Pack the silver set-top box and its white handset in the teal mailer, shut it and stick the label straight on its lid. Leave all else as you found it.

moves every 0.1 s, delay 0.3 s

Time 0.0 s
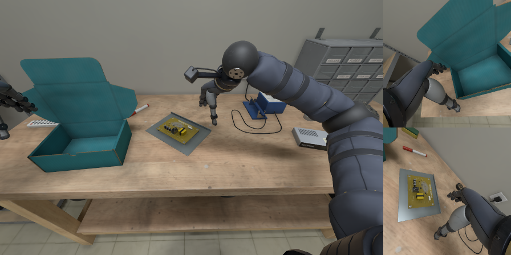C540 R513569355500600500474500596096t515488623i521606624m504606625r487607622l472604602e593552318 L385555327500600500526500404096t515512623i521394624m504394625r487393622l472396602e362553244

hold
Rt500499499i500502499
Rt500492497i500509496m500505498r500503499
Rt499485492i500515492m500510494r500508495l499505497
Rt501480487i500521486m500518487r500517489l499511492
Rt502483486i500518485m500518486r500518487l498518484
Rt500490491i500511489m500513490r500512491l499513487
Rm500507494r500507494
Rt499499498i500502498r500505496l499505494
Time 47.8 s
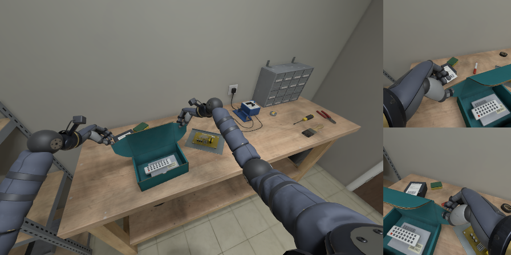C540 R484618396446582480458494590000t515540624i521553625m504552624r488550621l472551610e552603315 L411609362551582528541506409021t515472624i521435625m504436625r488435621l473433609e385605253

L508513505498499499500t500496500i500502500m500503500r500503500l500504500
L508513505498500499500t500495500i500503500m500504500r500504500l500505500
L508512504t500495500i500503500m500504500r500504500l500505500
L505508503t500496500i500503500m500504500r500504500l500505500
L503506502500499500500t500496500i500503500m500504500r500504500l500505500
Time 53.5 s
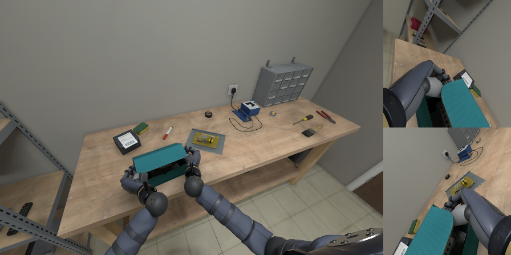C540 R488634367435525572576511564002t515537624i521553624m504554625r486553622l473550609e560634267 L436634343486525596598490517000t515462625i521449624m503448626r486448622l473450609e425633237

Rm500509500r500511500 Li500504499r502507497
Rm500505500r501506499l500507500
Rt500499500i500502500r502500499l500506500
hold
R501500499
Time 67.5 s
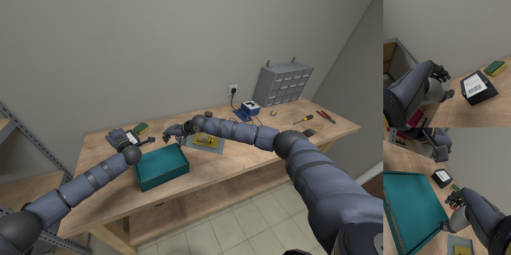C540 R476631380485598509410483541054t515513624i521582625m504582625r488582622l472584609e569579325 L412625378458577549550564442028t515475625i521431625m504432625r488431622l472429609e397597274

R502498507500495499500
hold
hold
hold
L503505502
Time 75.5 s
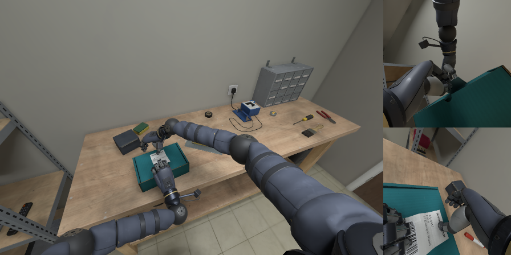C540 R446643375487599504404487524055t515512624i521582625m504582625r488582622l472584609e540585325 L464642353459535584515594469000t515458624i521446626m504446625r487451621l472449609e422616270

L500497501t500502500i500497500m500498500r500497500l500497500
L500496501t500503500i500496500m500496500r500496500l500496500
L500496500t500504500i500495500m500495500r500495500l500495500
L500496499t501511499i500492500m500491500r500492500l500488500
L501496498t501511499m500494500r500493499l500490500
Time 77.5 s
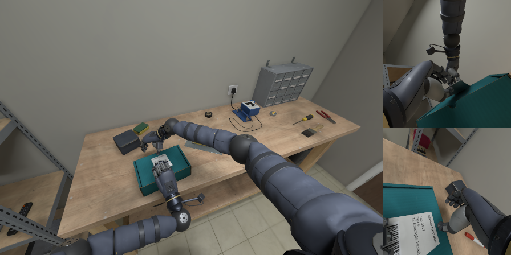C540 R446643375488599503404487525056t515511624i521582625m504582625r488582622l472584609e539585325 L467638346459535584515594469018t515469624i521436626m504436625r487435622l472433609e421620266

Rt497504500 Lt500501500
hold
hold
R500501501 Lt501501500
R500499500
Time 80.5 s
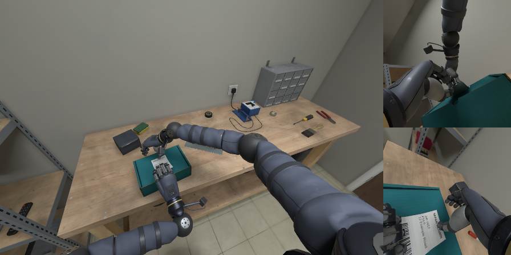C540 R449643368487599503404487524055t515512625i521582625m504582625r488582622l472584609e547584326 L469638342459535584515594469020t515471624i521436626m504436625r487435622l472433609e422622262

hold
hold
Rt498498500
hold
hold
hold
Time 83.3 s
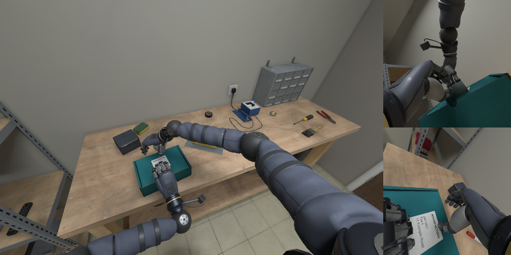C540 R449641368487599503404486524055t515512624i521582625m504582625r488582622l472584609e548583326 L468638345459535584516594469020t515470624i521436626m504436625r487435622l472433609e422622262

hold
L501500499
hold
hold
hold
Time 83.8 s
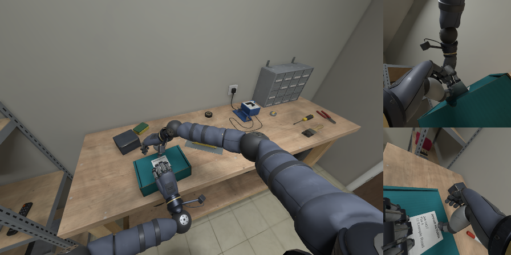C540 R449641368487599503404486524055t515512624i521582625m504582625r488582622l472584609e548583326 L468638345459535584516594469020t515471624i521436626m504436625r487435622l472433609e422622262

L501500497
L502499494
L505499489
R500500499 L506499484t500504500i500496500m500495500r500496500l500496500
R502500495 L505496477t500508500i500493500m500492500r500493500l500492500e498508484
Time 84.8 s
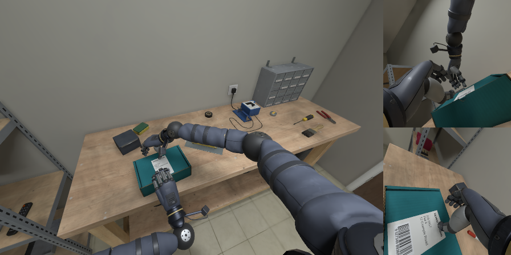C540 R450641365487599503404486524055t515512624i521582625m504582625r488582622l472584609e550583326 L470635332459535584516594468033t514478624i521429626m504429625r487428622l472426609e420625255

R504508492 L474488481491499495500i500494500
R501508497 L473489482491499496500
R500505499 L473489483491499496500
R500503499 L473488483491500495500e473488486
L474489484491500495500e474487488
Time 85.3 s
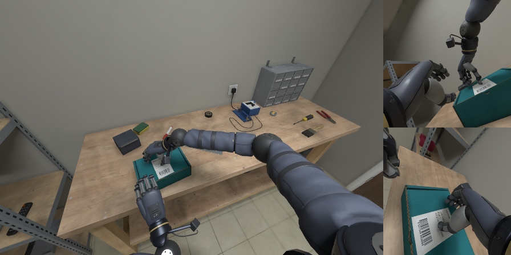C540 R454643357487599503404486523056t515512624i521582625m504582625r488582622l472584609e558584325 L459629319462548579521588457050t515485624i521421625m504421625r487421622l472418610e407626243

R500501500 L477490486492499496500e478488488
R501498498 L484493490494499498500
R502494496t502500501 L490496494497500499500
R505492490t501500500 L496498497499500499500
R509493485e514495500 L499499498
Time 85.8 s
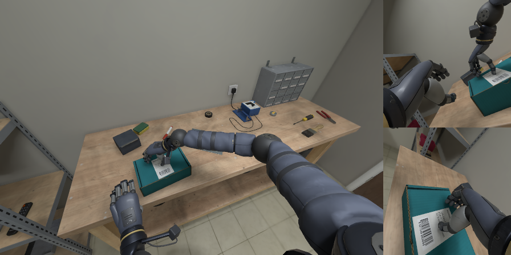C540 R454643356487599503404487523055t514512624i521582625m504582625r488582622l472584609e558585325 L445624310466563570528578444050t515486624i521420626m504420625r487420622l472418609e394620235

R510500483e514498499
R509505484e512503497
R505508489e507504497
R502508495
R500505498
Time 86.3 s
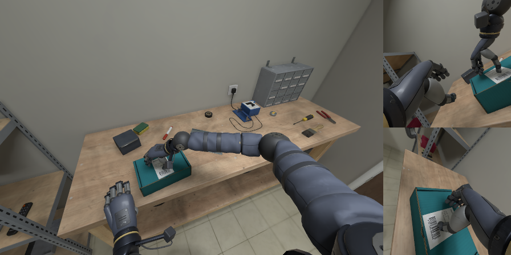C540 R458642349487599503404486523055t515512624i521582625m504582625r488582622l472584609e564584324 L443623309466564569529576442050t515486624i521420626m504420625r487420622l472418609e391618233

R500503500
hold
R500501500
R501497500t500500501
R502491501
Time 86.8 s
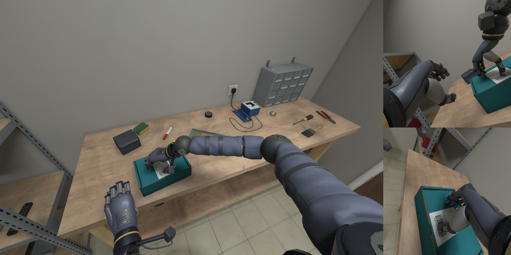C540 R458644348487599503404486523055t515512624i521582625m504582625r488582622l472584609e565585324 L443623309466564569529577442050t515486624i521420626m504420625r487420622l472418609e391618233

R508480505
R515471509
R525466514t500500499
R531464518
R535466519
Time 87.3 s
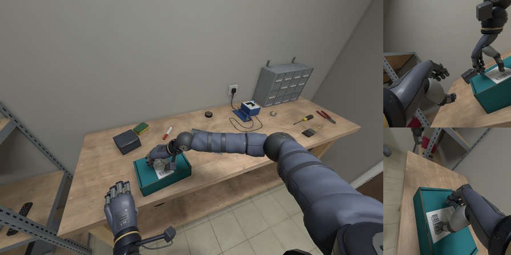C540 R462636349487599503404486523055t515512625i521582625m504582625r488582622l472584609e569581324 L444623309466564569529576442050t515486624i521420626m504420625r487420622l472418609e391618233

R534471518
R526479514
R517487509e513490497
R508493505
hold
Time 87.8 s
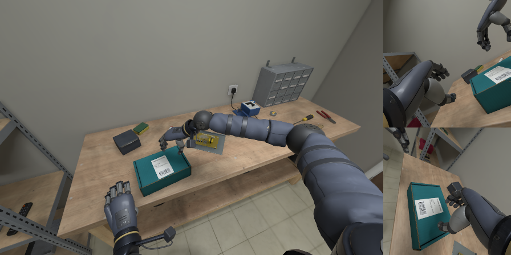C540 R478621358486599504404486523055t515512624i521582625m504582625r488582622l472584609e580573323 L443623309466564569529577442050t515486624i521420626m504420625r487420622l472418609e391618233

hold
R500500500
hold
hold
hold
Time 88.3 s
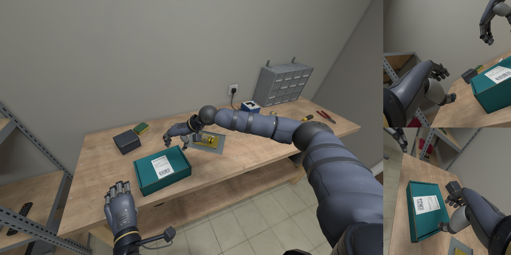C540 R481618359487599503404486523055t515512624i521582625m504582625r488582622l472584609e584570322 L443623309466564569529577442050t515486624i521420626m504420625r487420622l472418609e391618233

hold
hold
hold
hold
hold
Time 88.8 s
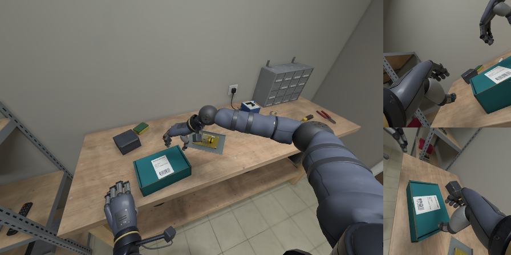C540 R481618359487599503404486523055t515512624i521582625m504582625r488582622l472584609e584570322 L443623309466564569529577442050t515486624i521420626m504420625r487420622l472418609e391618233

done
